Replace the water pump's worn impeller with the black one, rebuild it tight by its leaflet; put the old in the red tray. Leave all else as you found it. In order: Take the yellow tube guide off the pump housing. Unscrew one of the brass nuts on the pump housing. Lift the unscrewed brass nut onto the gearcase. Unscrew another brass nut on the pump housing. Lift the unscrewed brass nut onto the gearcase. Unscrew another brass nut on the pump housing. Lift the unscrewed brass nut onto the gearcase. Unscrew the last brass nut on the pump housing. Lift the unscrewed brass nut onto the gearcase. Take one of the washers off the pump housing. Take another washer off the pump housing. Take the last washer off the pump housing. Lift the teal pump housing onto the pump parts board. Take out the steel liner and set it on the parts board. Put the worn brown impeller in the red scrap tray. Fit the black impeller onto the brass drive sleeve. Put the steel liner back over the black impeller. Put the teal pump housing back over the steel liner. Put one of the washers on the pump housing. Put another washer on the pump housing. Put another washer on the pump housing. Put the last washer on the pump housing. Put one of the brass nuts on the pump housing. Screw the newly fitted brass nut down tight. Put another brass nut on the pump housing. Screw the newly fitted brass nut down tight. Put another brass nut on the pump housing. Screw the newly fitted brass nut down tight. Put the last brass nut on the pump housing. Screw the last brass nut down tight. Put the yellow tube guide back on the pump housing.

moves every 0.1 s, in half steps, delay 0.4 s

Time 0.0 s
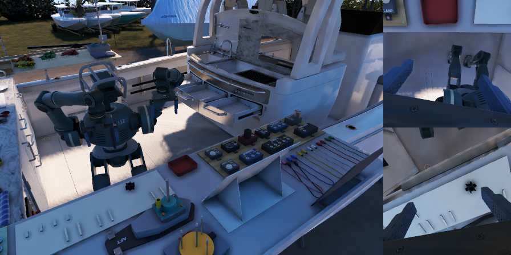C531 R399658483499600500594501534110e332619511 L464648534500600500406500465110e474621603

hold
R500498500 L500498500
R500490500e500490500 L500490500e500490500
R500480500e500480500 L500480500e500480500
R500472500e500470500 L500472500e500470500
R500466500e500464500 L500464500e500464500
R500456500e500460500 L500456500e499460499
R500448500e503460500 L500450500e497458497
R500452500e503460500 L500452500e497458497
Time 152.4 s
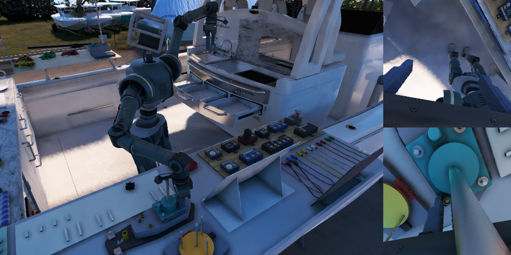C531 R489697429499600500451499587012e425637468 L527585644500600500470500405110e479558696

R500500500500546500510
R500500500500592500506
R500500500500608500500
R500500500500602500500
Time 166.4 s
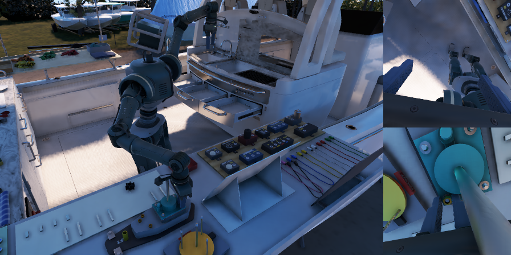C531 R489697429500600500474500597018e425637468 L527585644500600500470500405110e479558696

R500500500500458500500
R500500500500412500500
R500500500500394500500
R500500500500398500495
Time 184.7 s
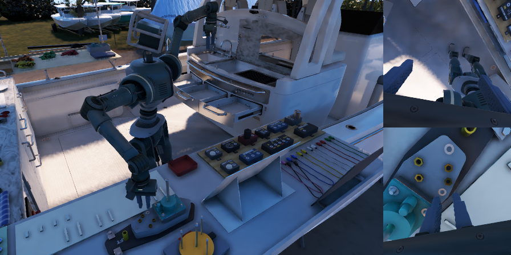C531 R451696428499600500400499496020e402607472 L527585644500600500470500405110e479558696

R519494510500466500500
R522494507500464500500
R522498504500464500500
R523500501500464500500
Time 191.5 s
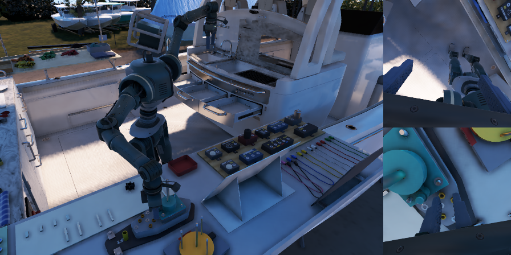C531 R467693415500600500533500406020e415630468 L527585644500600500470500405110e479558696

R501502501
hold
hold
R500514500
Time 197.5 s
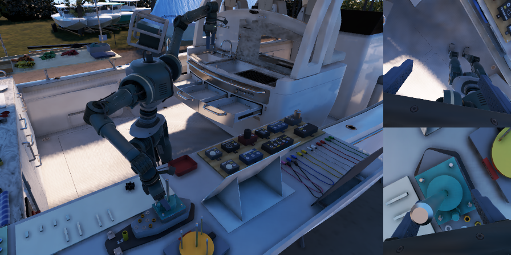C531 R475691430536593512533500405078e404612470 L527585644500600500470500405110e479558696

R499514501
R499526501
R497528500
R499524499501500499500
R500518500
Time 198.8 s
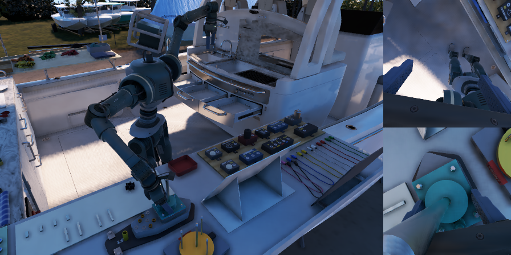C531 R476698430538591513532500405078e405615470 L527585644500600500470500405110e479558696

hold
R500498500500500500493
R500496500500500500504
R500492500
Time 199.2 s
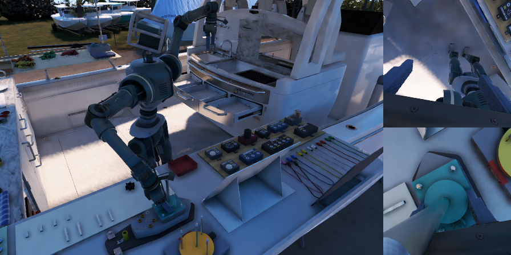C531 R476698430538591513532500405061e405615470 L527585644500600500470500405110e479558696

R500484500
R500478500
R500484500
hold
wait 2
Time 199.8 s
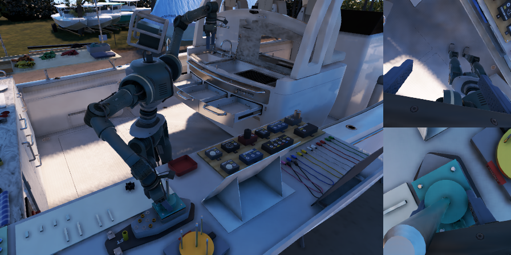C531 R476695430538592513532500405061e404614470 L527585644500600500470500405110e479558696

hold
R500480500
R500456500e488488505
R500432500e485478508
R499418501e485474508
R499406501e487470509
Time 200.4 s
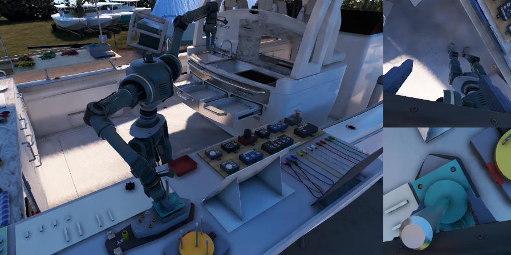C531 R476694430538591513532500405061e404613470 L527585644500600500470500405110e479558696

R501400501e490470509
R499400501
R491404502
R461432511
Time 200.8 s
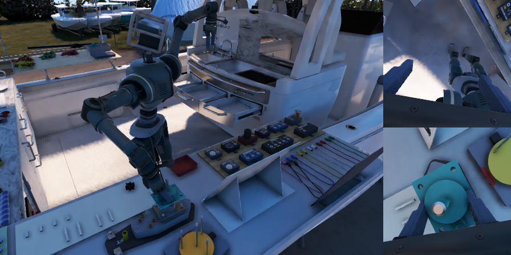C531 R476678430538591513532500405061e400607472 L527585644500600500470500405110e479558696

R427464520
R411498526
R412528528501498501500
R428556524
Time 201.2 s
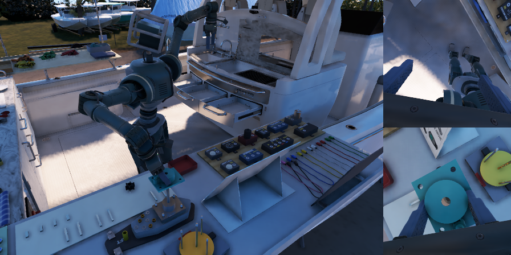C531 R474657431538591513532500405061e397599476 L527585644500600500470500405110e479558696

R442576522
R452586519
R458590513
R458592510
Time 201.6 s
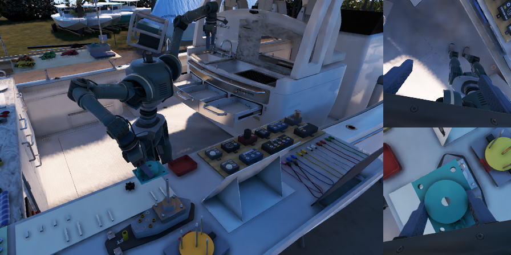C531 R455659436538591513532500405061e385592485 L527585644500600500470500405110e479558696

R458592508
R457590509
R454586509
R457578506
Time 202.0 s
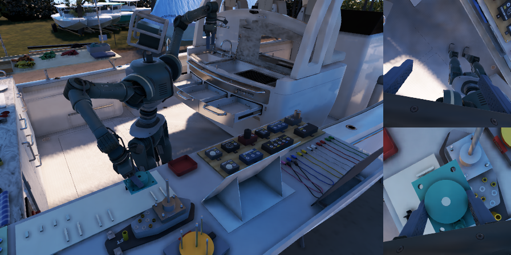C531 R445678440538591514533501406061e382596485 L527585644500600500470500405110e479558696

R464570505
R477558504
R489544502
R497530500
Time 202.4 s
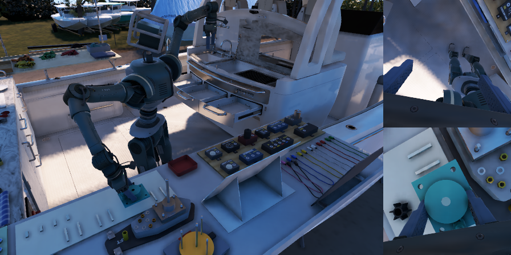C531 R435698442538591514533501406061e382602483 L527585644500600500470500405110e479558696

R500518500
R500510500
R500506500500502500517
hold
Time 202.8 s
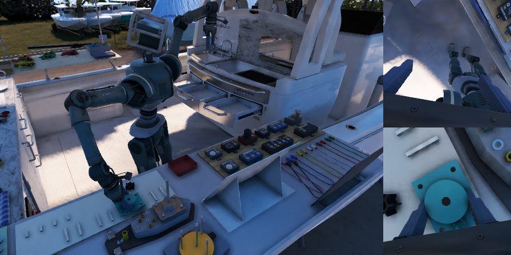C531 R431710443538592514533501406061e384607481 L527585644500600500470500405110e479558696

R500502500500500500500
hold
hold
hold
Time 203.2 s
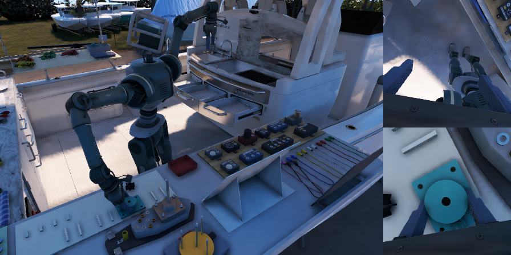C531 R431712443538592513532500405068e384607480 L527585645500600500470500405110e479558696

hold
R500484500
R501462499
R510446496500502500500
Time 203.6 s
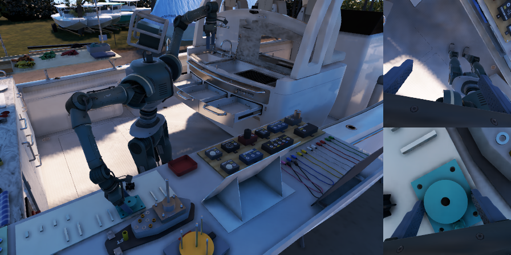C531 R431712443538592513532500405078e384607480 L527585644500600500470500405110e479558696

R524440494500506500488
R552450486500510500500
R575466479500510500500
R588476475500512500500
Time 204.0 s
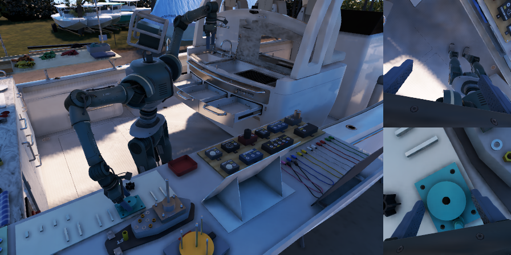C531 R432705442538592513532500405078e382603483 L527585644500600500470500405110e479558696

R588478472500514500500e531518475
R586478474500512500500
R585478475499512499500
R582484478500512500500
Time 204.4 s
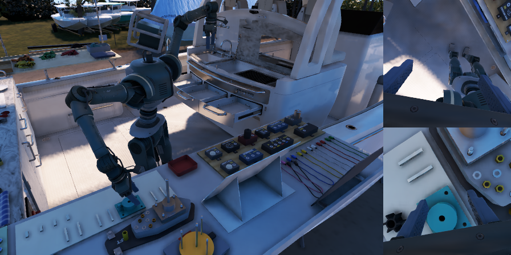C531 R447696438539592510524500403066e387601480 L527585644500600500470500405110e479558696

R576488480500512500500
R562492485500514500500
R544494490499512499500
R523498496499506499500
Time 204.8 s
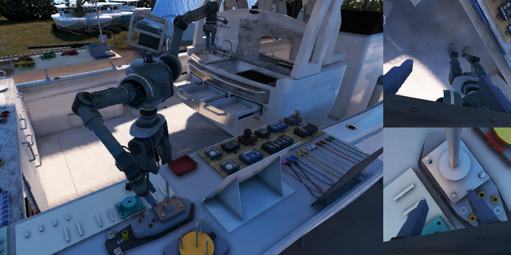C531 R466692433539592506515500401066e395607475 L527585644500600500470500405110e479558696

hold
hold
R500500500
R500502500
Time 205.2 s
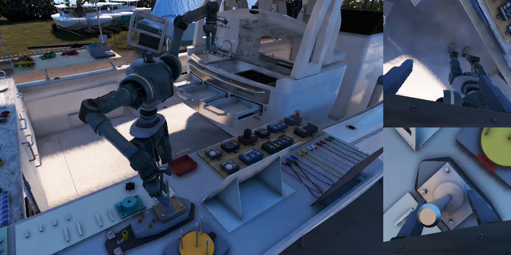C531 R476691430540592503507500400066e399611472 L527585644500600500470500405110e479558696

R500514500
R500526500
R501530499
R500528500
R499522501
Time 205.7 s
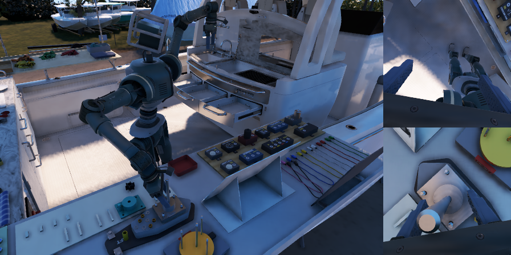C531 R476692430540592503507500400066e400612472 L527585644500600500470500405110e479558696

R500514500
R500506500500502500500
R500502500
R499500499500500500500
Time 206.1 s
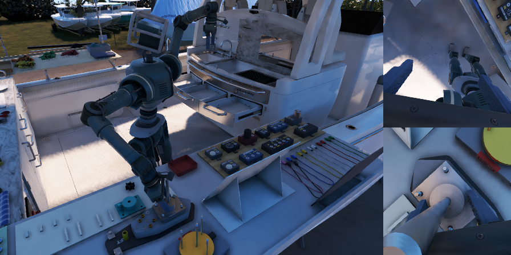C531 R476698431540592503507500400066e401614471 L527585644500600500470500405110e479558696

hold
R500500500500500500482
hold
hold
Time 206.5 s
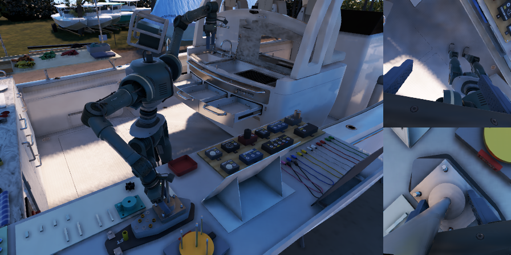C531 R476699430540592503507500400066e401614471 L527585644500600500470500405110e479558696

hold
hold
R500500500500500500495
R500498500
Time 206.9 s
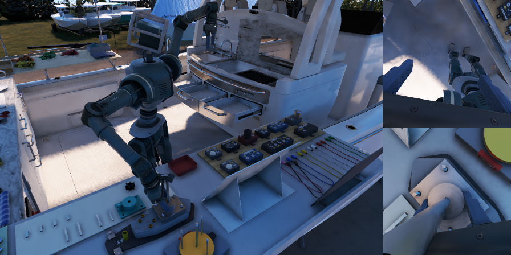C531 R476699430540592503507500400052e401614471 L527585644500600500470500405110e479558696

R500494500
R500488500
R500482500
R500482500
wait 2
R500500500
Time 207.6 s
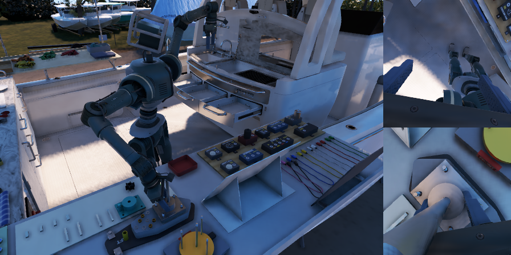C531 R476697430540592503506500400052e401613471 L527585644500600500470500405110e479558696

hold
R500488500
R500470500
R500446500
R500424500
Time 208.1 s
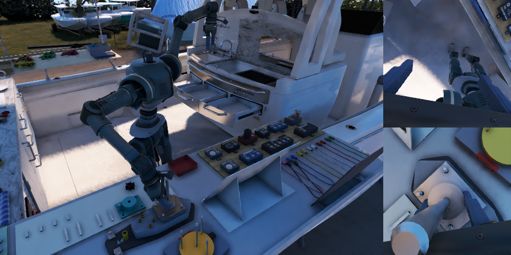C531 R476695430540592503507500400052e400613471 L527585644500600500470500405110e479558696

R501410501
R501400501
R499398501e484490509
R498398504500498500500e490490506
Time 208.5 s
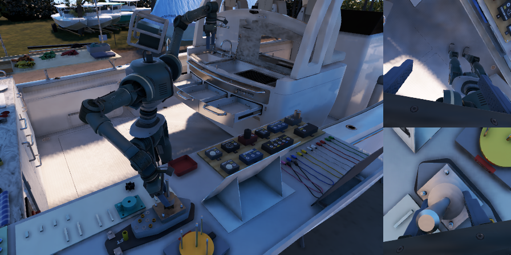C531 R476687430540592503507500400052e398609473 L527585644500600500470500405110e479558696

R487426525501490499500e481480514
R471478558500480500500
R463522579500474500500
R460546578500474500500
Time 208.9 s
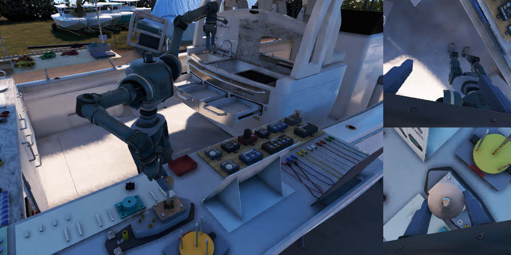C531 R476665431540592503507500400052e394605475 L527585644500600500470500405110e479558696

R463564573503474500500
R468572566503472500500
R470576562500472500500
R468576561500472500500
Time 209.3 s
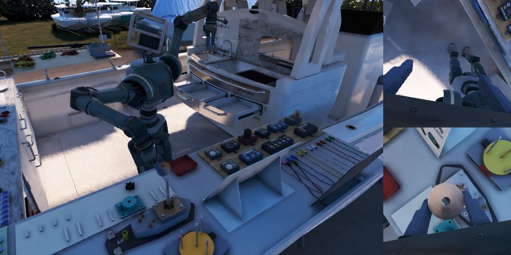C531 R470662443539592508522499402052e386599482 L527585644500600500470500405110e479558696

R470576562501474501500
R470576562500474500500
R468576563500472500500
R468572566500474500500
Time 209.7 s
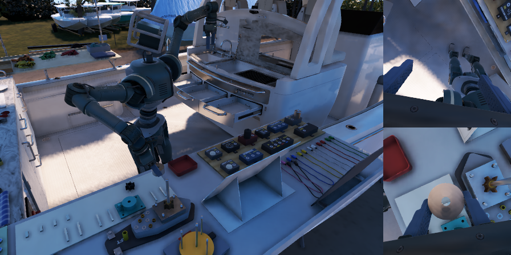C531 R462678458537591517541500409052e382598485 L527585644500600500470500405110e479558696

R470568562499474501500
R474564555501472501500
R482556540501476501500
R490548519500484500500
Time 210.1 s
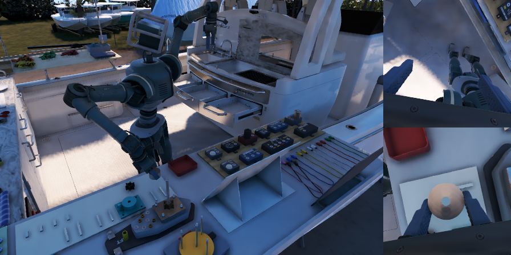C531 R455694472533591524559500420052e382600484 L527585644500600500470500405110e479558696

R495536507500490500500
R499524501
R500514500
R500508500
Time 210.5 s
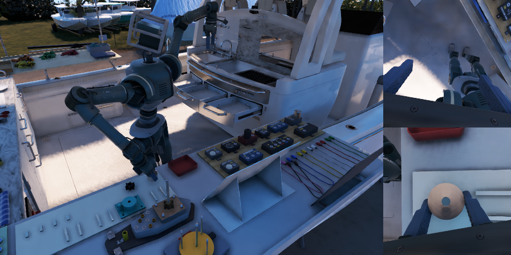C531 R450708483527591530573501432052e386604480 L527585644500600500470500405110e479558696

R500506500500500500514
hold
hold
R501500499
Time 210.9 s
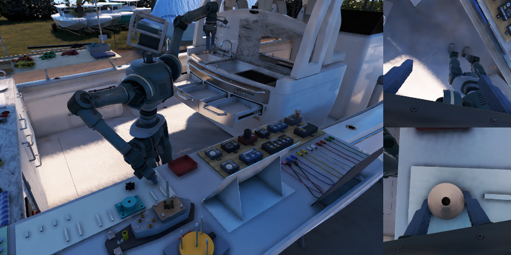C531 R449712483526591531575501434052e387605479 L527585644500600500470500405110e479558696

hold
hold
hold
R500480500
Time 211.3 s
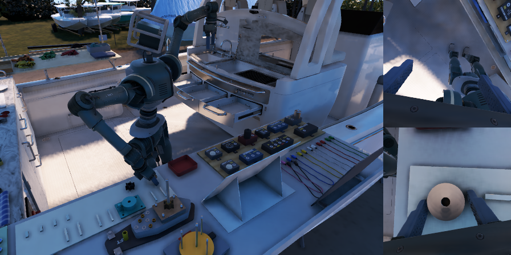C531 R449713483526591531575501434066e388606478 L527585644500600500470500405110e479558696

R500460497500502500492
R510450481500510500500e476486518
R521450460500520500500
R528462435500526500500
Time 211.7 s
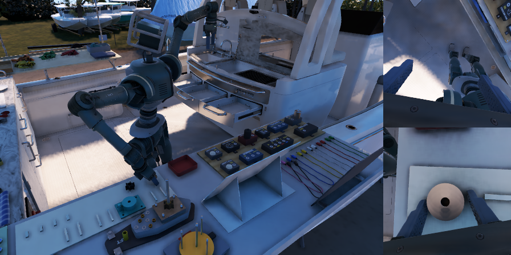C531 R450712483526591531575501434066e387605479 L527585644500600500470500405110e479558696

R530472420500528500500
R532476413500530500500
R529476410500530500500
R526476409500530500500
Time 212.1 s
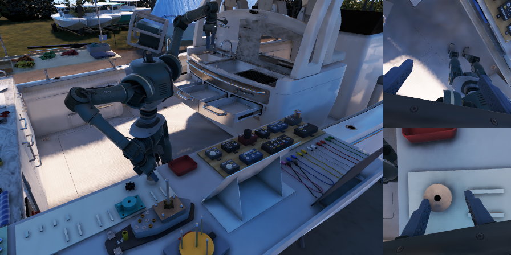C531 R453701475530592527566501425058e384603482 L527585644500600500470500405110e479558696

R524474409499530499500
R525474411499530499500
R530474414500530500500
R541480426500530500500
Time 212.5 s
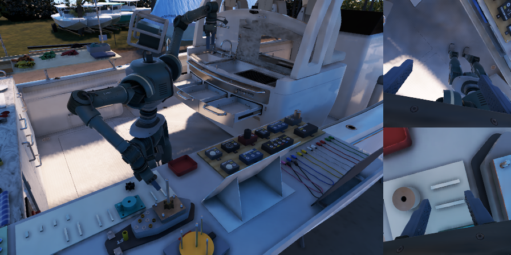C531 R460696455535592520547501412058e387606479 L527585644500600500470500405110e479558696

R550488439500530500500
R548498460499530501500
R541506480497528500500
R525504491499518499500
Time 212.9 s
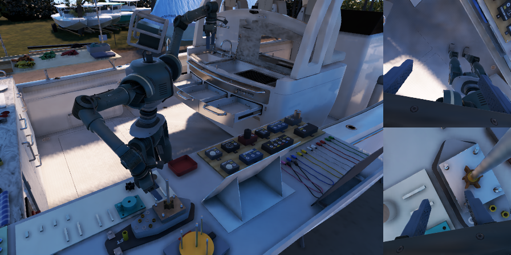C531 R467691436539591511526501403058e393610475 L527585644500600500470500405110e479558696

hold
hold
hold
R499516501499496501500
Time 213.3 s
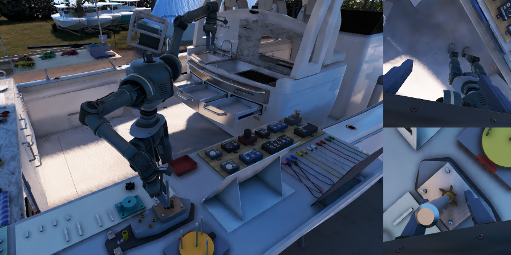C531 R476691430540592504507501400058e399614472 L527585644500600500470500405110e479558696

R500528500499494501500
R500532500500494500500
R500528500500492500500
R499520499500492500500
R500512500500494500500
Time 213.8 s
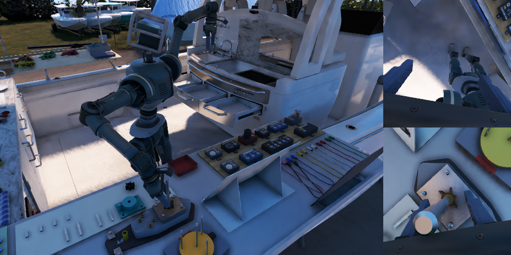C531 R476693430540592504509500400058e400615471 L527585644500600500470500405110e479558696

R500506500
hold
hold
R500502500500500500469
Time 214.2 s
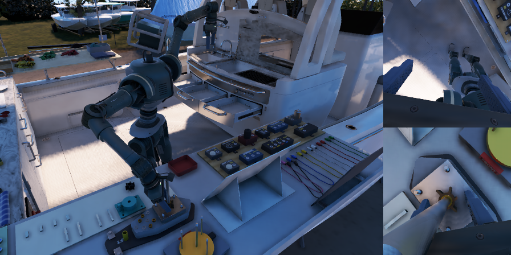C531 R476699430540592506514500401058e401617471 L527585644500600500470500405110e479558696

hold
R500500500
hold
hold
hold
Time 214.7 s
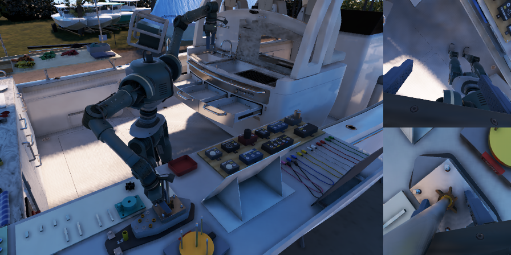C531 R476699430539592506515500401052e402617471 L527585644500600500470500405110e479558696

R500498500
R500494500
R500488500500500500490
R499482501
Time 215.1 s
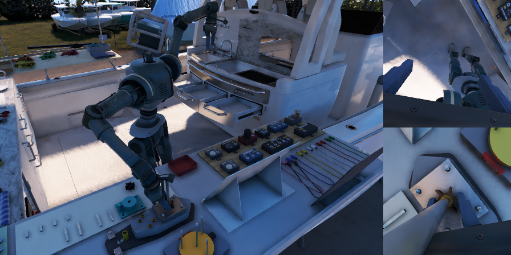C531 R476699430539592506515500401034e402617471 L527585644500600500470500405110e479558696

R499482501
hold
hold
hold
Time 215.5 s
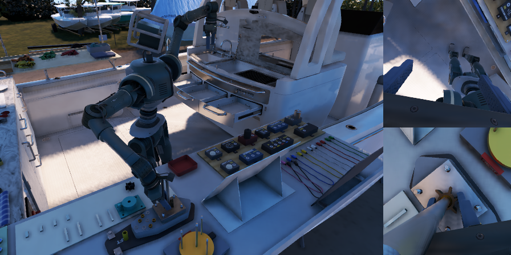C531 R476697430539592506515500401034e401616471 L527585644500600500470500405110e479558696

hold
hold
R501480499
R500456500
